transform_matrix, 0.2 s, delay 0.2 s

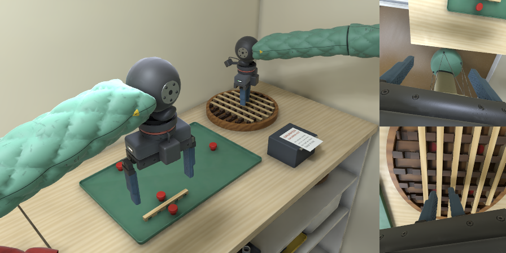R 934 -443 76, 1 0 -100, 39 -92 1, 23. L 507 181 297, 0 0 -100, 0 -100 0, 110. Camera 32 442 769, 69 -48 -54, -59 -81 -4
right matrix: 0.923 0.385 0.009 0.934 0.386 -0.923 -0.003 -0.443 0.007 0.006 -1.000 0.076; gripper: 0.023
left matrix: 1.000 0.001 -0.003 0.507 0.001 -1.000 0.002 0.181 -0.003 -0.002 -1.000 0.297; gripper: 0.110

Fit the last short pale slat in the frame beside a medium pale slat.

right matrix: 0.791 0.612 0.001 0.890 0.612 -0.791 0.000 -0.333 0.001 0.001 -1.000 0.076
left matrix: 1.000 0.001 -0.001 0.507 0.001 -1.000 0.001 0.181 -0.001 -0.001 -1.000 0.297
